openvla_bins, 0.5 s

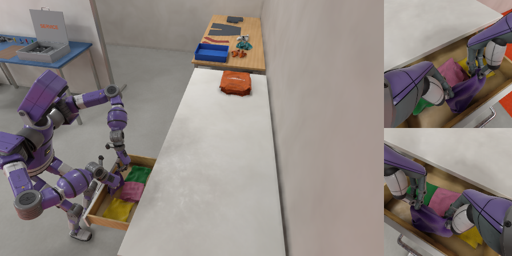R -471 315 1318, -41 40 82, 89 38 26, 0, tips 11 45 122, 22 55 126, 2 58 126, -12 48 121. L -454 257 1384, -51 76 41, -84 -55 -3, 0, tips 11 -50 120, 20 -45 122, 3 -58 127, -13 -47 122. Base. Camera 1956, 2 -75 -66

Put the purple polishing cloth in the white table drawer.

132 136 134 128 128 128 0 128 128 128 128 128 128 128 128 128 128 128 128 131 136 135 130 129 128 0 128 128 128 128 128 128 128 128 128 128 128 128 128 128 128
